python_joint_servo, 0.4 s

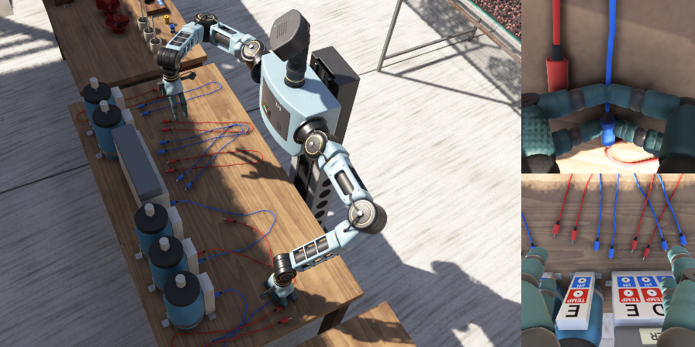R joints 65 74 -53 125 -88 105 139, 382 -290 243, 0 0 -100, 0 100 0, 112, tips 19 -66 131, 19 66 131, -19 66 131, -19 -66 131. L joints 40 94 -80 106 -100 50 -60, 312 473 -9, 0 0 -100, 24 -97 0, 0, tips 19 4 108, 19 -6 108, -19 -12 107, -19 11 107. Torso joints 723. Base. Camera 749 1036 1626, -30 -52 -80, -90 44 5
right.servo_j([1.136, 1.287, -0.921, 2.174, -1.535, 1.827, 2.423])
right.gripper.move(0.112)
right.move_thumb(0.019, -0.066, 0.131)
right.move_index(0.019, 0.066, 0.131)
right.move_middle(-0.019, 0.066, 0.131)
right.move_ring(-0.019, -0.066, 0.131)
left.servo_j([0.695, 1.639, -1.398, 1.857, -1.745, 0.881, -1.044])
left.gripper.move(0.000)
left.move_thumb(0.019, 0.004, 0.108)
left.move_index(0.019, -0.006, 0.108)
left.move_middle(-0.019, -0.012, 0.107)
left.move_ring(-0.019, 0.011, 0.107)
torso.move(0.723)
base.move(0.000, 0.000, 0.000)

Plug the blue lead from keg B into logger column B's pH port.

right.servo_j([1.136, 1.290, -0.920, 2.177, -1.533, 1.826, 2.423])
left.servo_j([0.791, 1.722, -1.377, 1.988, -1.720, 0.998, -0.948])
left.gripper.move(0.001)
left.move_thumb(0.019, -0.007, 0.096)
left.move_index(0.019, 0.012, 0.090)
left.move_middle(-0.019, 0.007, 0.090)
left.move_ring(-0.019, -0.008, 0.091)
base.move(0.000, 0.000, -0.001)
